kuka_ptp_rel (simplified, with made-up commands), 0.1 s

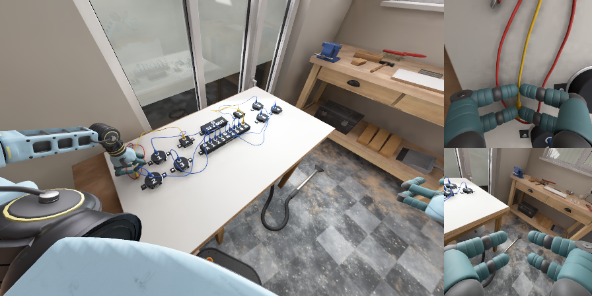R joints -10 18 32 135 39 -64 64, 490 -395 233, 93 0 -36, 11 -96 27, 25, tips 19 -21 109, 19 21 109, -19 21 109, -19 -21 109. L joints 49 104 -83 107 -90 56 -33, 296 522 24, 0 0 -100, 81 -59 0, 1, tips 19 9 107, 19 -8 106, -19 -8 107, -19 8 106. Torso joints 695. Base. Head 22 50. Camera 120 27 591, 60 25 -76, 38 -92 0

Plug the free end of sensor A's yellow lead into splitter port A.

L: PTP_REL {A1 -0.25, A2 -0.36, A3 -0.26, A4 -0.28, A5 -0.19, A6 -0.49, A7 0.12}
L: GRIP(6.6)
